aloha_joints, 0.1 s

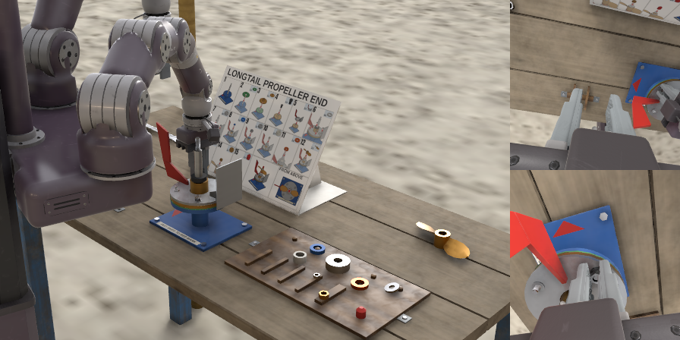R joints -49 67 23 46 0 44 -51, 403 206 108, 0 0 -100, 98 18 0, 12. L joints 33 30 6 103 0 40 -18, 401 414 307, 0 0 -100, 26 -96 0, 30. Torso joints 855. Base. Camera -368 -1420 945, 45 79 -42, 87 -50 0
[0.582, 0.528, 0.110, 1.793, 0.000, 0.706, -0.316, 0.32, -0.856, 1.163, 0.394, 0.805, 0.002, 0.773, -0.896, 0.13, 0.855, 0.000, 0.000, 0.000]

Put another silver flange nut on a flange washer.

[0.581, 0.529, 0.110, 1.791, 0.000, 0.707, -0.316, 0.32, -0.853, 1.171, 0.389, 0.800, 0.002, 0.777, -0.706, 0.00, 0.855, 0.000, 0.000, 0.000]
